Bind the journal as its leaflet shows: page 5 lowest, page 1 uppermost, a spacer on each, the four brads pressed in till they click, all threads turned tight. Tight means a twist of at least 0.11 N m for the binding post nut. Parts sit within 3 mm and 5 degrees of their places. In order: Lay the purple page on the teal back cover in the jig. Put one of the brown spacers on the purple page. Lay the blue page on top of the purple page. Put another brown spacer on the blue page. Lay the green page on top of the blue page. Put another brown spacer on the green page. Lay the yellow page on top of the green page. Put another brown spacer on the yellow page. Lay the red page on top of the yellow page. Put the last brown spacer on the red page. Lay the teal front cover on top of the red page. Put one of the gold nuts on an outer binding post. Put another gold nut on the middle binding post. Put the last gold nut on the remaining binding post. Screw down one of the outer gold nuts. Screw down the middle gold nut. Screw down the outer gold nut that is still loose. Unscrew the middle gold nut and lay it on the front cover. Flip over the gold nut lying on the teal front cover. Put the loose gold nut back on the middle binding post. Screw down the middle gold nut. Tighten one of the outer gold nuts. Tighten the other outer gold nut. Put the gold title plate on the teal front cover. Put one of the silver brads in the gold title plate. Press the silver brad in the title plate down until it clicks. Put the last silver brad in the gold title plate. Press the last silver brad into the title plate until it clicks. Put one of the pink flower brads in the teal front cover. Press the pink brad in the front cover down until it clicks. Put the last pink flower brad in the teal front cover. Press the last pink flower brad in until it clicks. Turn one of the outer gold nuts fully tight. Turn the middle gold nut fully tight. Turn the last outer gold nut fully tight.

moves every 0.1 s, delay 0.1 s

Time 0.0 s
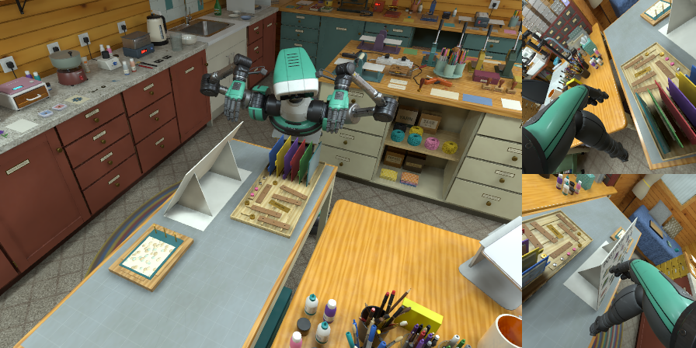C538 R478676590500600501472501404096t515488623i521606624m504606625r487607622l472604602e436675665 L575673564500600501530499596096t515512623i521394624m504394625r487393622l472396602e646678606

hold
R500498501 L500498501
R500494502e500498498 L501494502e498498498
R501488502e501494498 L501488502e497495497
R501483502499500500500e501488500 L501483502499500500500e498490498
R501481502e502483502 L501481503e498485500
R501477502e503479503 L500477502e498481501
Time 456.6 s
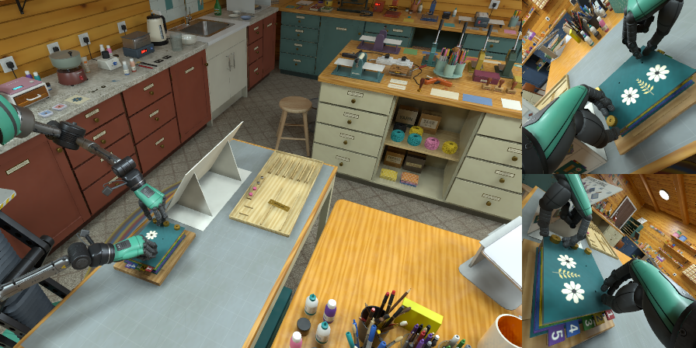C538 R410722431536590524575457549001t515540624i523556626m506556626r490540566l479539560e308688359 L404722470500600499408500539030t515475624i524429625m506431624r490460562l479461555e317675534

L502502501501440500500t500495500m500504500
L501502500501440500500t501500500i500504500m500504500
Rt499486503 L501503499501441500500i500504500m500504500
L501503499501441500500i500505500m500504500
L500503499501448501500t500501500i500505500m500504500
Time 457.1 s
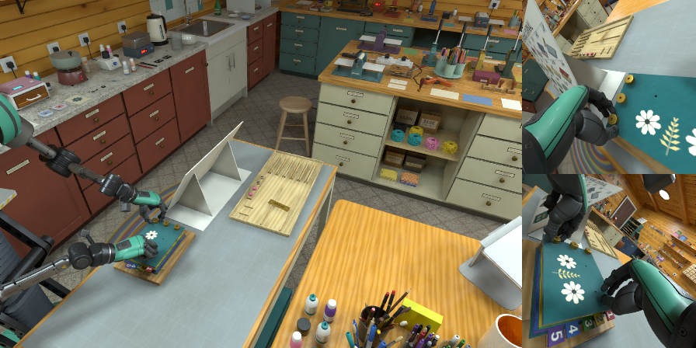C538 R410722431536590524575457549002t515539624i523556626m506556626r490540566l479539560e308688359 L404723471500600499418500443022t515472624i524436625m506435625r490459566l479461559e317690510

L500504499501470501500i500505500m500504500
L501505500501497501500i500500499m500504500e503500496
L502505501500526501500t500498500i500502499m500501500e491499527
L502505502500546502500t500494499i499504499m500502499r500500499l500500499e484496546
L502505502500556502500t500490498i499506499m500503498r500500497l501500497e482490555
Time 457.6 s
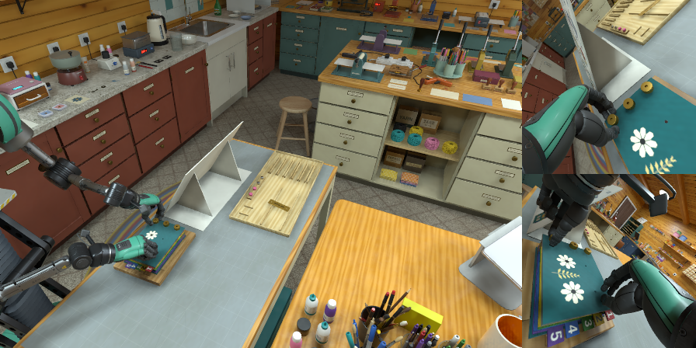C538 R410722431536590524575457549003t515539624i523556626m506556626r490540566l479539560e308688359 L404723470501600500440500420019t516472624i524438625m506439625r490459566l479461559e321691501

L502505501500558501500t500490497i499506498m500504498e485483556
L502505501500558501500t499490497i499507498m500504498r499500497l501499497
L503505501500558501500m500504499r499500497l501499497
L503505501499559502500
L503505501499558502500r500500497l500500498
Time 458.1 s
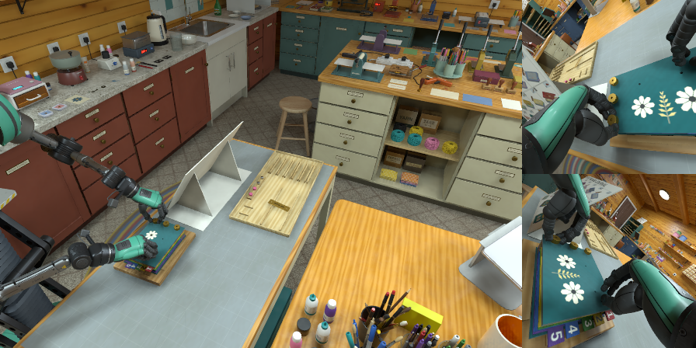C538 R410722431536590524575457549003t515538624i523556626m506556626r490540566l479539560e308688359 L404723470501600501400501505014t517469624i524440625m506441624r490459562l479460555e315682527

L503505501499556502500
L503505501499554501500i499505499r500499497l500500498
L502505502499553502500
L502505502500553502500
L502506501500555502500m500502499r500499498l500499499
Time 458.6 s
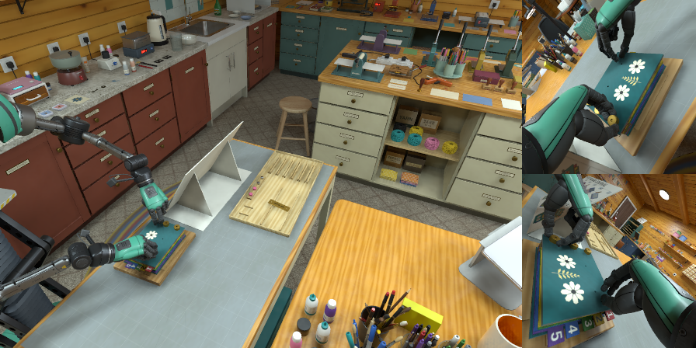C538 R410722431536590524575457549003t515538624i523556626m506556626r490540566l479539560e308688359 L404723470501600500445500584014t516470624i523440625m506442624r490459558l479460552e324668537

L502506501500556502500
L502505501499541502500
hold
L502505501500505501500r500499499l500499500
hold
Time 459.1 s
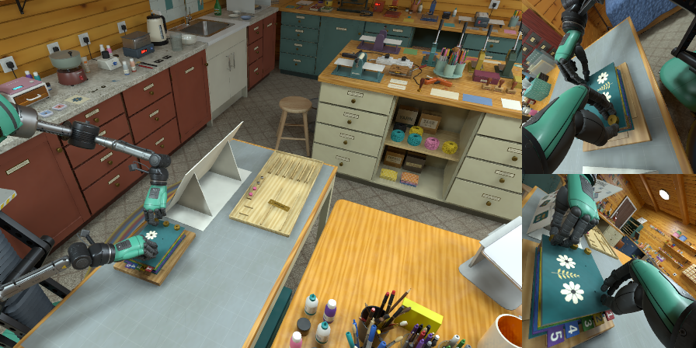C538 R410722431536590524575457549003t516538624i523556626m506556626r490540566l479539560e308688359 L404723470500600499514501599014t516469624i523440625m506441625r490458556l478459551e337668527

hold
Rt498486503
L502504501t499494499i500503499m500502499
L503503501501499501500t500499500i500501500m500501500
L503502502501489500500t500501500i500499500m500499500
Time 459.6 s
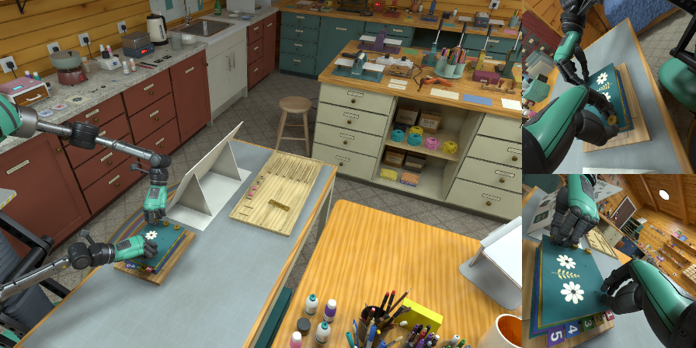C538 R410722431536590524575457549003t515538624i523556626m506556626r490540566l479539560e308688359 L404723470500600499515501599014t516469624i523440625m506441625r490457556l478458551e337668527

Rt498487502 L503503502500469500500t500501500i500498500m500498500
L503503502500452500500t500502500i500497500m500498500
L503503502500445500500t500503500i499497500m500498500
L503503501500445499500t500504500i499492500m500493500r500502502l500501502e466510515
L503503500500445499500t500502500i500492500r500501504l501502503e466523499
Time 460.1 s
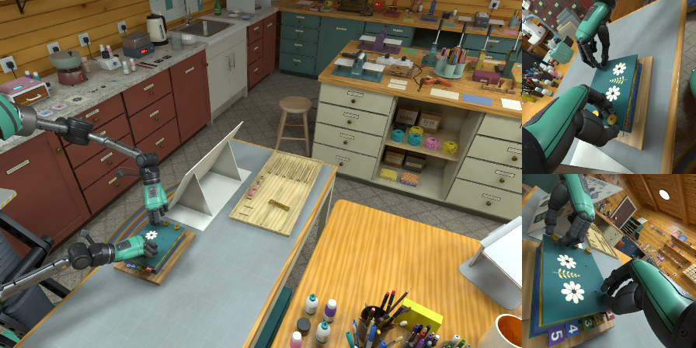C538 R410722431536590524575457549002t515539624i523556626m506556626r490540566l479539560e308688359 L404723471499600501460499592020t516472624i524438625m507438625r490457556l478458551e327668536

L502503500500444499500i500493500r500503505l501502505
Rt498486503 L504503503500442499500t499500500i501494500m499496501r500501506l500500504e477532477
L505504504500441499500t499496500i500502500m499500501r500501507l500501505e483536464
L503504502500441500500t499495500m500503501
L502502501501441500500i500504500
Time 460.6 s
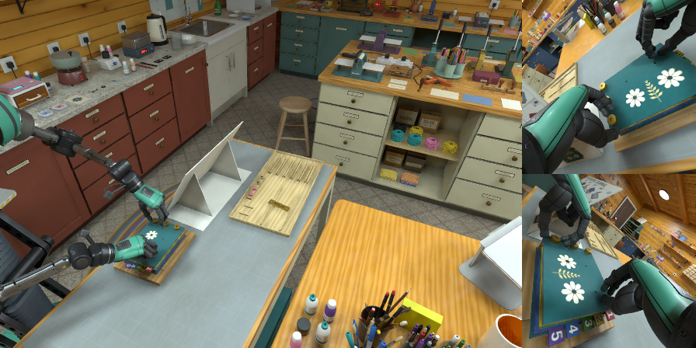C538 R410722431536590524575457549003t515539624i523556626m506556626r490540566l479539560e308688359 L404723470500600499402500521028t515474624i524429625m506433625r490460564l478460557e314681529

L501502500501441501500t501500500i500504500m500505500
L501502498501441501500i500504500m500505500
Rt499486503 L501502497501442501500i500504500m500505500e520511438
L501503497502447501500i500504500m500505500
L500504498502468501500i500504500m500500499
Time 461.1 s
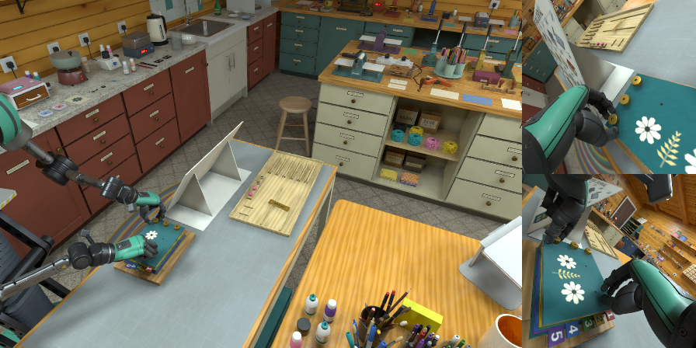C538 R410722431536590524575457549003t515539624i523556626m506556626r490540566l479539560e308688359 L404723471501600498430499429020t514473624i523436625m507440626r490460566l478461559e318692502

L500505499501494501500i500504500m500500499
L501505500500524502500t501497500i500501500m500504499
L502505501500545502500t501493499i499503499m499506499r500499498l501499499
Rt498486502 L502505501500556502500t500489497i499504498m499508497r500500497l501499497e482492555
L502505500500559502500t500490497i499504498r500500497e486485559
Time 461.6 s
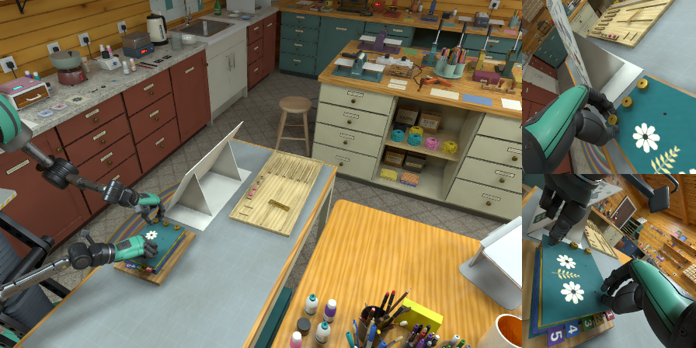C538 R410722431536590524575457549003t515539624i523556626m506556626r490540566l479539560e308688359 L405723471501600500428500430016t516471624i524439625m506442626r490460566l478461559e318692502

L503505500500559502500t498490497i499505498m500506497r500500497l501500497
L503505501500559501500m500506498r500500497
L503504501499559501500r500500497l500500498
Rt499487503 L503504501499559501500i500505499r500500497l500500498
L503505501499557501500
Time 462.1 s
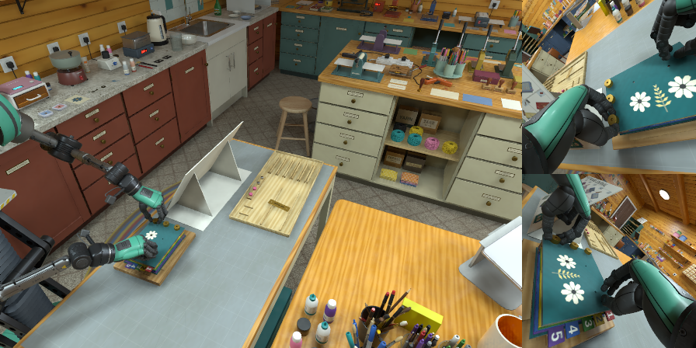C538 R410722431536590524575457549003t515538624i523556626m506556626r490540566l479539560e308688359 L404723470500600500403500522013t517469624i523439625m506443625r490460561l479460555e314681529

L503505501500556501500r500499497l500499498
L502505501500556502500
L502505500500556502500e528495486
Rt499487503 L501505500499557502500m500503499r499499499l500499499e532500476
L500505500499556502500t499492498i499504499
